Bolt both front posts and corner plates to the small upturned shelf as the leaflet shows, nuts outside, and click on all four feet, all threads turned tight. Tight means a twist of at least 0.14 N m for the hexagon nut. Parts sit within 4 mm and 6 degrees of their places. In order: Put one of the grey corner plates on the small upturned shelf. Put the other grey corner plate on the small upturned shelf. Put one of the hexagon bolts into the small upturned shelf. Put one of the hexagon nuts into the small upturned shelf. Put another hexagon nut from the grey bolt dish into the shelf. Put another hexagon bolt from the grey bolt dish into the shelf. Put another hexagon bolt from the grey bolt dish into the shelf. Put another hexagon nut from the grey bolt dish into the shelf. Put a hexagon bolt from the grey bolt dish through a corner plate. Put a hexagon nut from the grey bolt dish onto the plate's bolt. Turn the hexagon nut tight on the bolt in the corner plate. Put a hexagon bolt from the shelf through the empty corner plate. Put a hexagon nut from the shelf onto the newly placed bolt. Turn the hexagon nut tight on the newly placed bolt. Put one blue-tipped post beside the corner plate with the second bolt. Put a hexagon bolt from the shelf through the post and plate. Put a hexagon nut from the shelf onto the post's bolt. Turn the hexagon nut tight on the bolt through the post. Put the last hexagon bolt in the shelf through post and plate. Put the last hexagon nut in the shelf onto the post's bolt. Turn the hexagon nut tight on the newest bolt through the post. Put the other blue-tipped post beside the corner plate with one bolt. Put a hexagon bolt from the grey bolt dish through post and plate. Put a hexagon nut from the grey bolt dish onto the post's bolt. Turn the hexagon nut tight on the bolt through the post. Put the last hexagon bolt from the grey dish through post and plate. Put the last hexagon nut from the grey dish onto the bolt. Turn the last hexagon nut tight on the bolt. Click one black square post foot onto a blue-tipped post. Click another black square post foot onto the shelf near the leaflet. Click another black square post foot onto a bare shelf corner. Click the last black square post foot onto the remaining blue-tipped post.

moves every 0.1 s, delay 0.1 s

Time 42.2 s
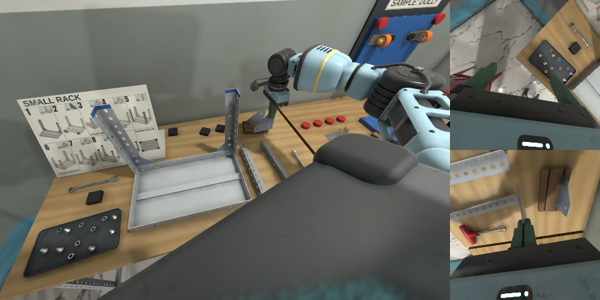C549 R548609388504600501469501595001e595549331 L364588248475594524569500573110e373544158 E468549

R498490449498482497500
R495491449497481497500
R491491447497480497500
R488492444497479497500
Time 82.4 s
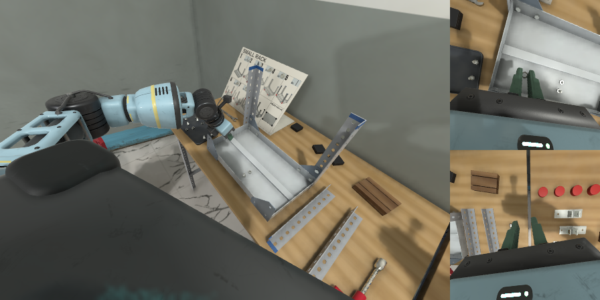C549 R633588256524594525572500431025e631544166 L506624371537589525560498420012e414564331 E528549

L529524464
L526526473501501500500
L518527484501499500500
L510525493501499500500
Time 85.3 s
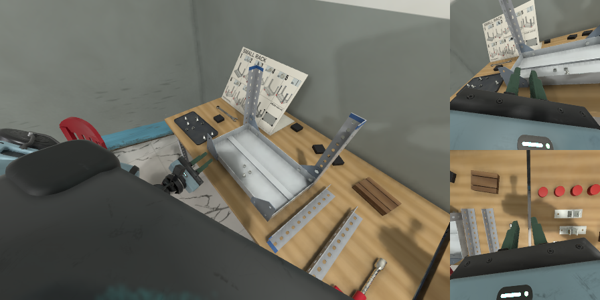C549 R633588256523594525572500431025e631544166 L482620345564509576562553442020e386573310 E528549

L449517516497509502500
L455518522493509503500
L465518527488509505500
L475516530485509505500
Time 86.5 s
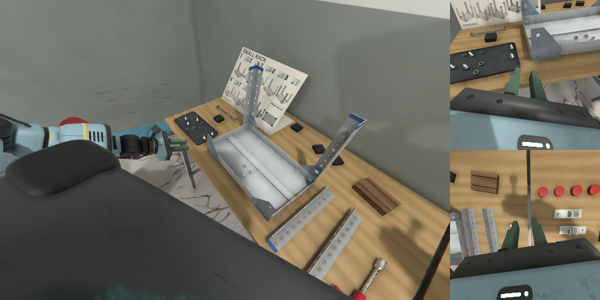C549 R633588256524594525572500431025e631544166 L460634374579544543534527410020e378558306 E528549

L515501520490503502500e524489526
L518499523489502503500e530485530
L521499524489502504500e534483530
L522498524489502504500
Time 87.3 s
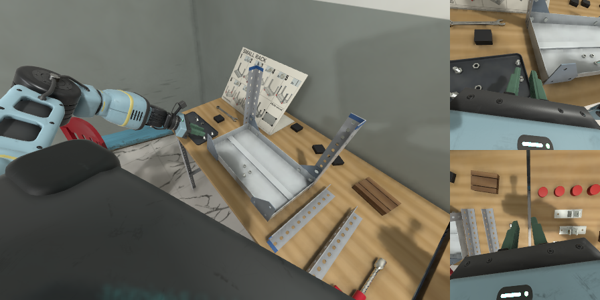C549 R633588256524594525572500431025e631544166 L476633393576561521527500404020e405549329 E528549

hold
hold
L500508500
L501517500
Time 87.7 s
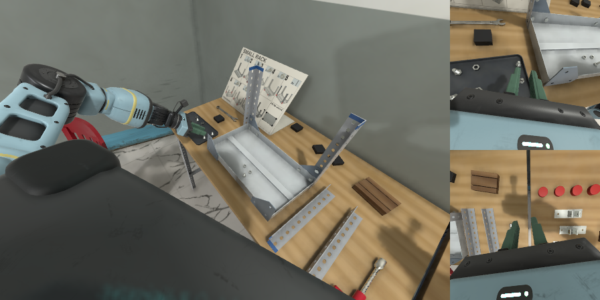C549 R633588256524594525572500431025e631544166 L476633394576561521527500404020e408549330 E528549

L500519500500501500500
L500514500
L500508500
hold
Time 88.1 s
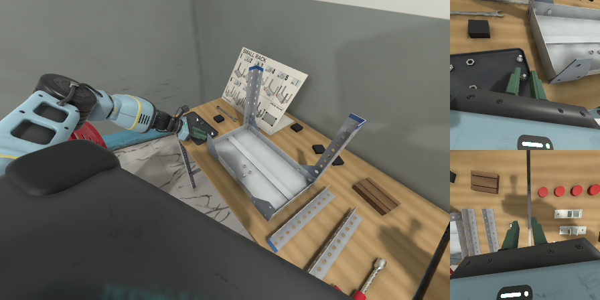C549 R633588256524594525572500431025e631544166 L476640393576562520526500403020e410554331 E528549

hold
L499500500500500500480
hold
hold
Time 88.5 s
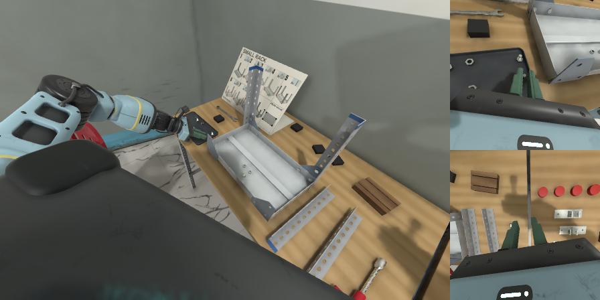C549 R633588256524594525572500431025e631544166 L476640394576561520526500403007e410555331 E528549

hold
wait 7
L498487498501498496500
L494475495503496491500
L489468490506492482500
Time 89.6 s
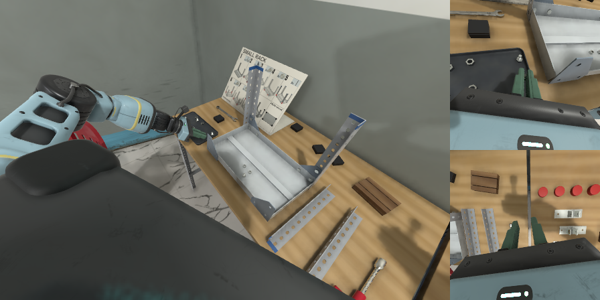C549 R633588256523594525572500431025e631544166 L476639393577560522527500404006e408554330 E528549

L487467486507489475500
L486468486507486474500
L490469486506485476500
L494473485503484478500
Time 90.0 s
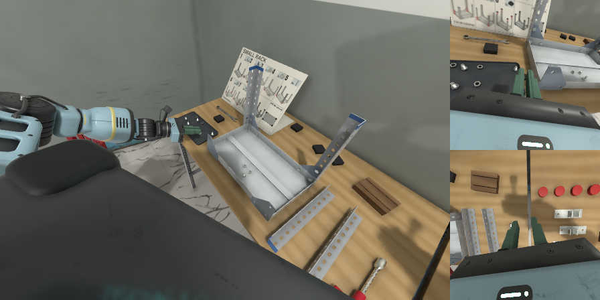C549 R633588256524594525572500431025e631544166 L471625388587531538541498409006e390558319 E528549

L498476484500483480500
L501477483499483481500
L503477481498482480500
L508476476495481479500
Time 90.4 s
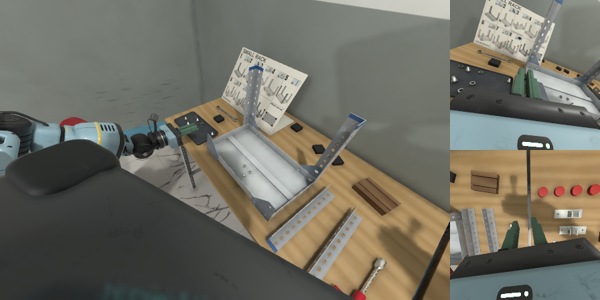C549 R633588256524594525572500431025e631544166 L470614381580505560560484421006e382561310 E528549

L515477471492480480500
L524481467490481484500
L532489464488484490500e518516513
L540500464488491502500e524517517
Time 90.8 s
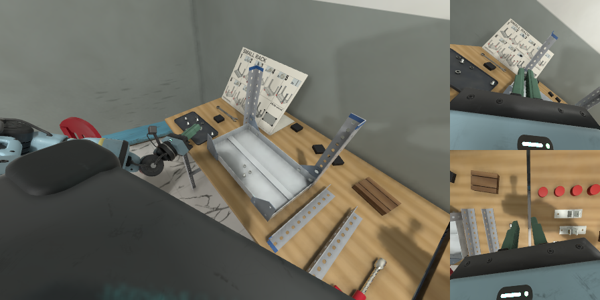C549 R633588256524594525572500431025e631544166 L476604369559493580571458443006e382565310 E528549

L546509466489499513500e527516519
L546520472490506522500e528513519
L544528478491510526500e530508520
L537531484492511525500
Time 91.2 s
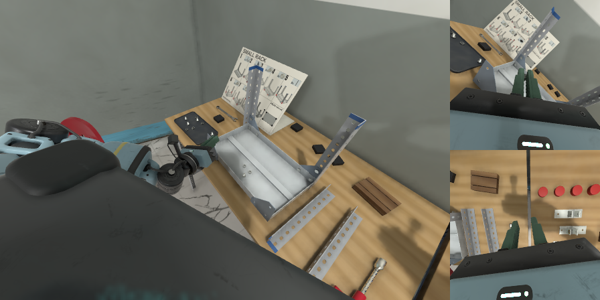C549 R633588256523594524572500431025e631544166 L494607355554514583580462454006e393571317 E528549

L529532490492510523500
L523532494493509521500
L519531497494508519500
L517531498494507518500
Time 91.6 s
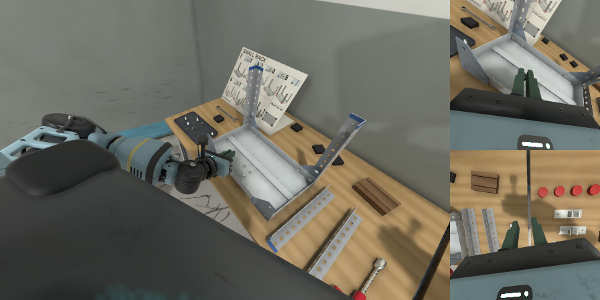C549 R633588256524594525572500431025e631544166 L508621350556542571582485445006e406573324 E528549

L515531499494506516500
L510529500496504511500
L505526500498502507500
L502521500499501503500e509504501
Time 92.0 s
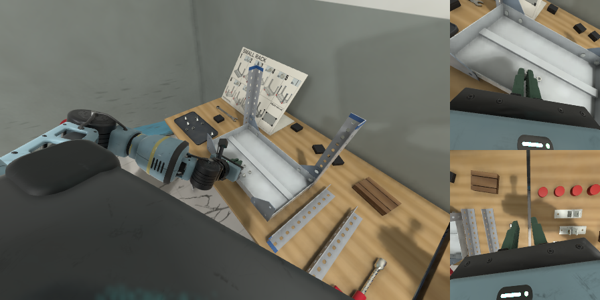C549 R633588256524594525572500431025e631544166 L514634349550559563579499439006e416574328 E528549

L500515499
L500507500
L500503499500500500513
hold
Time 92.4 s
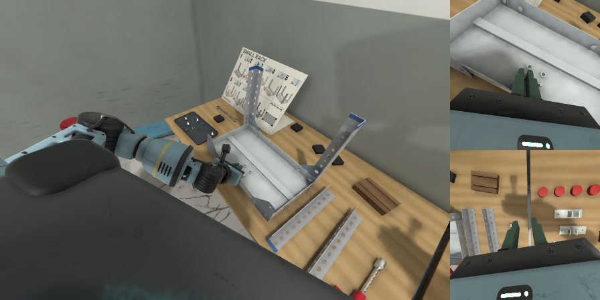C549 R633588256524594525572500431025e631544166 L515641349549561562578501438006e419576328 E528549

hold
hold
hold
hold
L496490506498497500503
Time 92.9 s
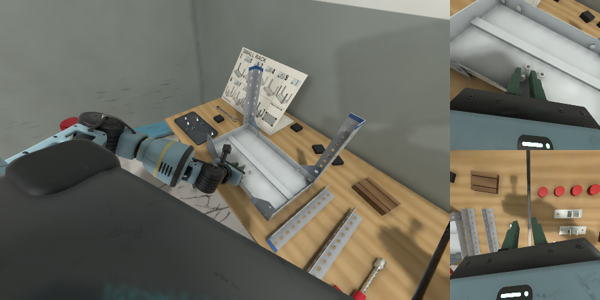C549 R633588256523594525572500431025e631544166 L515641349549561562578501438019e419576329 E528549

L495477512496494501500
L495465524494490501500
L491465535492485503500
L485468544491481503500
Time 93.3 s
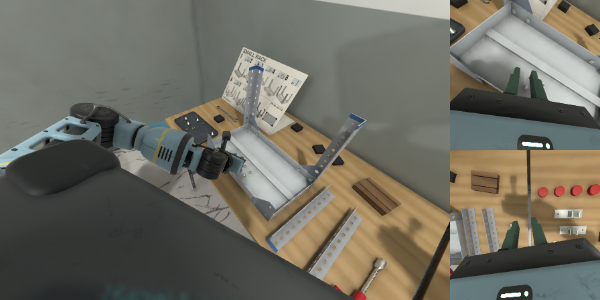C549 R633588256524594525572500431025e631544166 L513630356541566563585498447022e419570330 E528549

L479474549489480503500
L474481551488479502500
L471488551488478501500
L468499550486477500500
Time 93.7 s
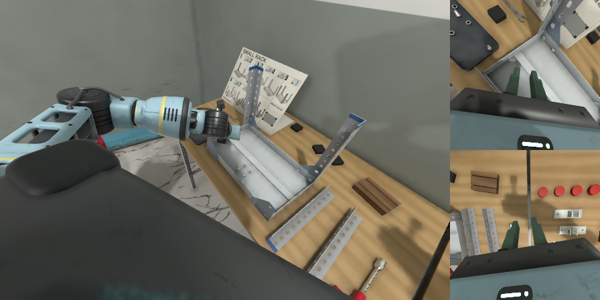C549 R633588256524594525572500431025e631544166 L504620378519577560597495476022e419561333 E528549

L467507548484477500500
L467518541482477500500
L470526533481477501500
L476531520482478501500
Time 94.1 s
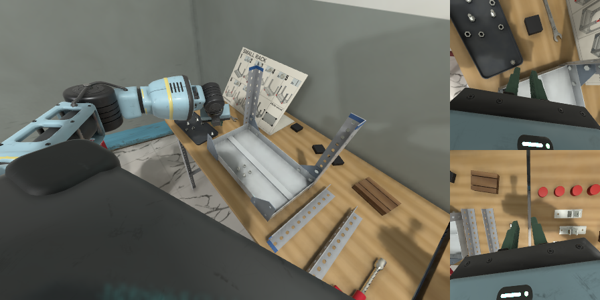C549 R633588256524594525572500431025e631544166 L490625397501590543599494512022e423559334 E528549

L484531509485482502500
L491521502491489502500
hold
L499500500500499500500
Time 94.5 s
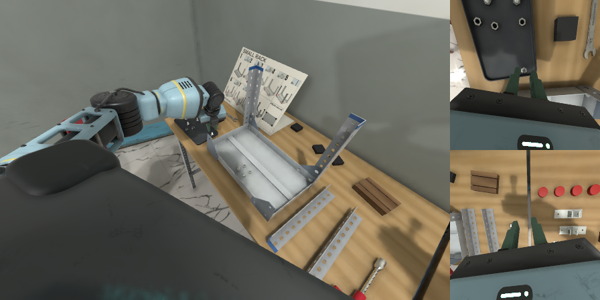C549 R633588256524594525572500431025e631544166 L484635400491597524594500534022e434564335 E528549

hold
L500501501
L500507501e502500501
L500514501e504503500
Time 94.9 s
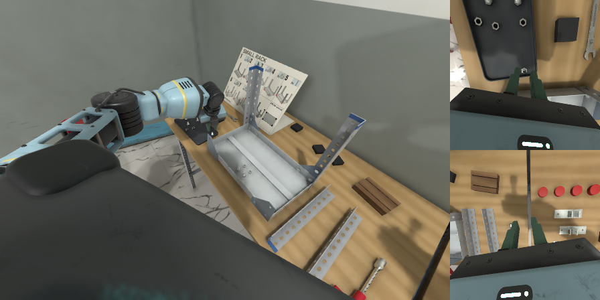C549 R633588256524594525572500431025e631544166 L484635401491597524594500534022e435564335 E528549

L500516501
L500513501
L500508500
hold
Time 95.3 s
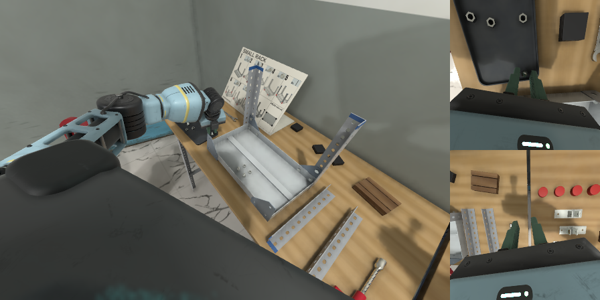C549 R633588256524594525572500431025e631544166 L484641401491597524594500534022e437566334 E528549

hold
L500500500500500500479
hold
hold
hold
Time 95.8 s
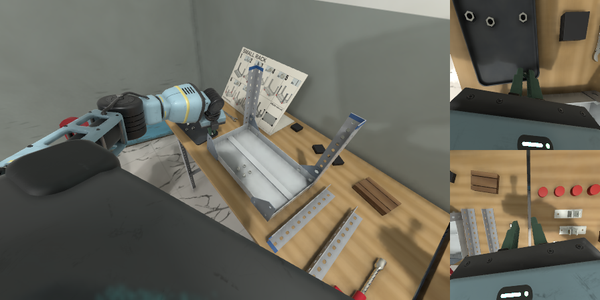C549 R633588256524594525572500431025e631544166 L484641401491597525594500534007e437566334 E528549

hold
hold
L502488497500501500500
L506476492500502500500
L511469485500504500500
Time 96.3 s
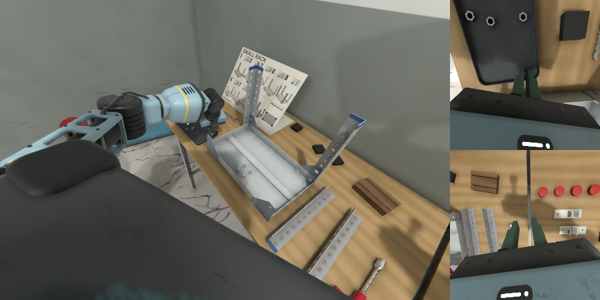C549 R633588256523594525572500431025e631544166 L484639400491597525594500533006e436566334 E528549

L516470478499506500500
L521470471499508500500
L524472466499509500500
L527476460499511500500e496488501
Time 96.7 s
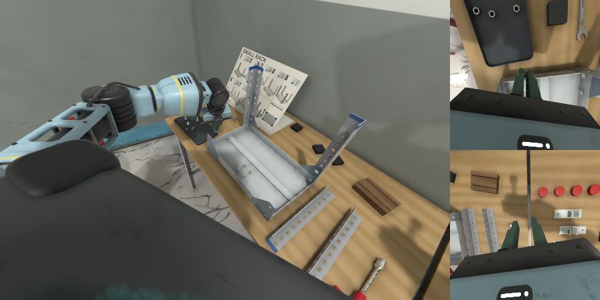C549 R633588256524594525572500431025e631544166 L490626391494597525597500525006e431560335 E528549

L528481456499512500500e499489501
L529488452499512500500
L529494450499512500500
L528501450500512500500
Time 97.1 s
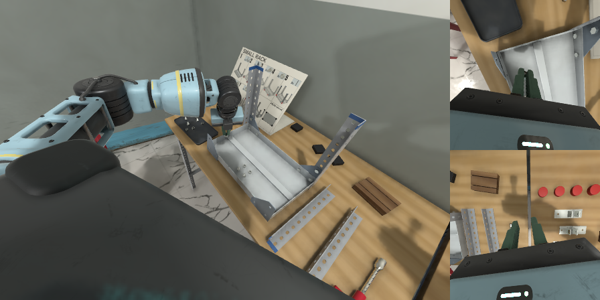C549 R633588256524594525572500431025e631544166 L503618373498597525600500509006e431556336 E528549

L528507451500513500500
L527514452500513500500
L525519455500513499500
L521522461500511499500e517510499
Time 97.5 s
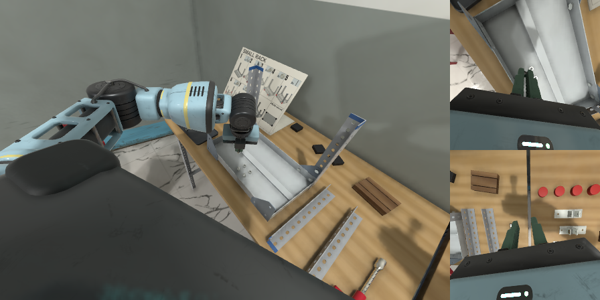C549 R633588256524594525572500431025e631544166 L514621352502597525599500490006e437559336 E528549

L517523469500509500500
L513524475500505500500
L510526480
L507526488
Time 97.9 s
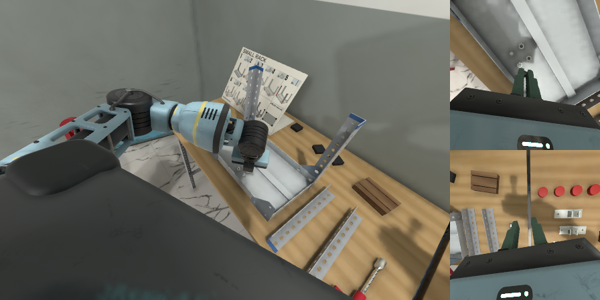C549 R633588256524594525572500431025e631544166 L522631337506597525597500477006e444564335 E528549

L503525494
L501519498
L500513500
L500507500
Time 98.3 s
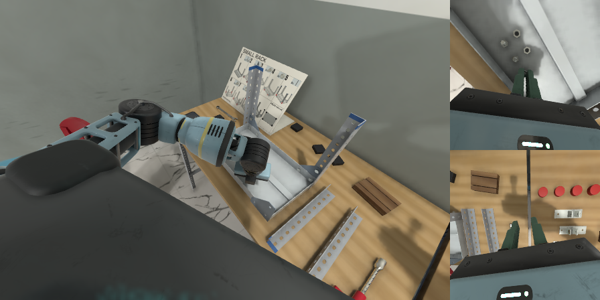C549 R633588256524594525572500431025e631544166 L524641334506597525597500477006e447570333 E528549

L500503500500500500513
hold
hold
hold
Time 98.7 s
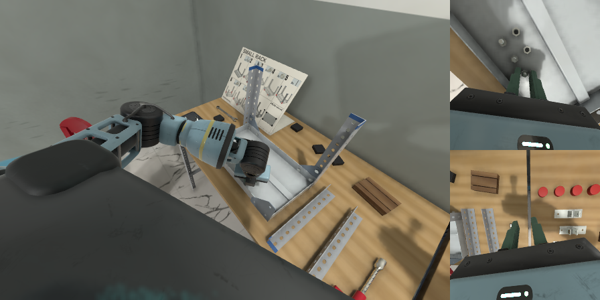C549 R633588256524594525572500431025e631544166 L524643334506597525597500477019e447571333 E528549

hold
hold
L500490504497501500503
L501480508494501499500
L500477516491502497500
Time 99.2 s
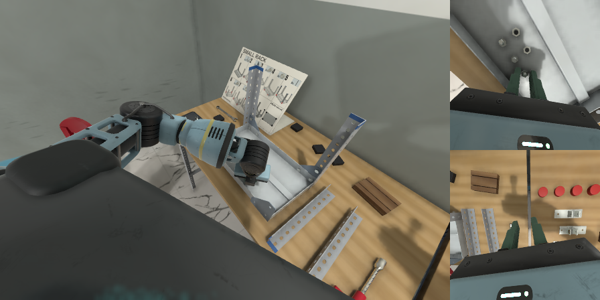C549 R633588256524594525572500431025e631544166 L524641334506597524597499476023e446570333 E528549

L498479524488504495500
L493479534488506493500
R500500500 L487479541490507492500
L481480545493506492500
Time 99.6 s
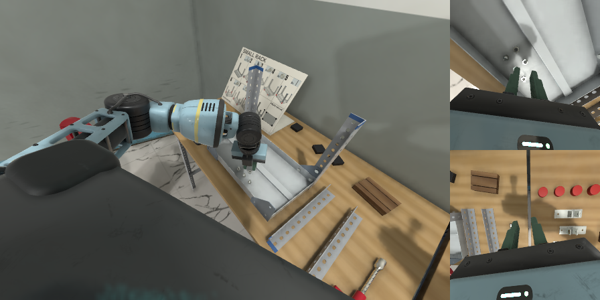C549 R633588256524594525572500431025e631544166 L523632344514599508595489472022e440565335 E528549

L476482547496505493500
L473485548499504493500
L471488548502503493500e480493498
L469492548506503494500e481494498
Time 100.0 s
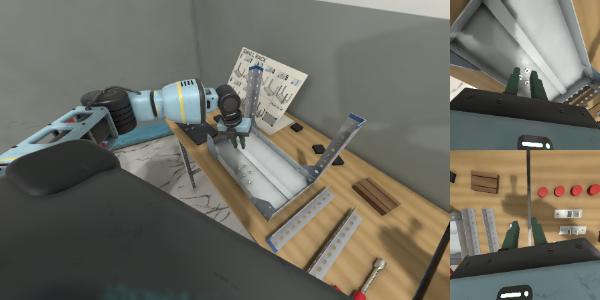C549 R633588256524594525572500431025e631544166 L513624364525597499591476466022e429562335 E528549

L467495549509502495500e481496497
L466500549512502496500
L465500550515501496500
L464504549517501498500
